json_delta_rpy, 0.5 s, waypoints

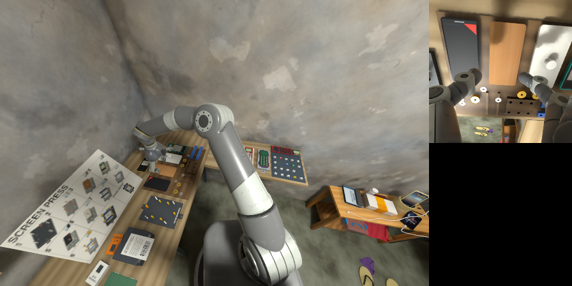R 521 454 99, 0 -1 -100, 97 -25 0, 60, tips 0 -43 176, 30 125 157, 0 41 178, -30 125 157. Base. Camera 20 153 832, 67 -3 -74, -5 -100 0

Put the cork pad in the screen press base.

{"arm": {"position": {"x": 13.9, "y": 3.1, "z": -31.5}, "rotation": {"roll": 0.3, "pitch": -0.3, "yaw": -1.2}, "grip": 0.40, "thumb": {"thumb_x": 0.0, "thumb_y": -0.4, "thumb_z": 0.0}, "index": {"index_x": 0.0, "index_y": 0.7, "index_z": 0.0}, "middle": {"middle_x": 0.0, "middle_y": 0.1, "middle_z": -0.1}, "ring": {"ring_x": 0.0, "ring_y": -0.6, "ring_z": -0.3}}}
